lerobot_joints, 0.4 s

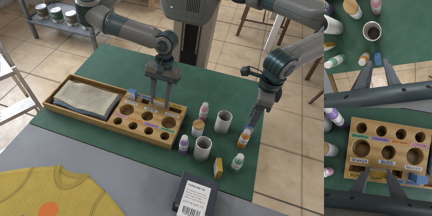R joints 89 8 -94 95 -103 86 -93, 604 72 822, 21 1 -98, 3 -100 0, 49. L joints 100 63 -100 100 94 -88 -51, 583 434 867, 0 0 -100, -100 -3 0, 34. Torso joints 590. Camera 1239 329 1579, -61 -24 -76, -38 92 2
{"right_j1.pos": 89.4, "right_j2.pos": 7.8, "right_j3.pos": -93.6, "right_j4.pos": 95.4, "right_j5.pos": -103.3, "right_j6.pos": 85.6, "right_j7.pos": -93.2, "right_grip.pos": 39, "left_j1.pos": 99.6, "left_j2.pos": 63.3, "left_j3.pos": -99.6, "left_j4.pos": 100.5, "left_j5.pos": 93.9, "left_j6.pos": -88.0, "left_j7.pos": -51.4, "left_grip.pos": 26, "t1.pos": 590.3}

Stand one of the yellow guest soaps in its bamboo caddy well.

{"right_j1.pos": 89.0, "right_j2.pos": 7.8, "right_j3.pos": -93.9, "right_j4.pos": 95.4, "right_j5.pos": -103.9, "right_j6.pos": 85.2, "right_j7.pos": -93.1, "right_grip.pos": 36, "left_j1.pos": 99.6, "left_j2.pos": 63.3, "left_j3.pos": -99.6, "left_j4.pos": 100.5, "left_j5.pos": 93.9, "left_j6.pos": -88.0, "left_j7.pos": -51.4, "left_grip.pos": 26, "t1.pos": 590.4}
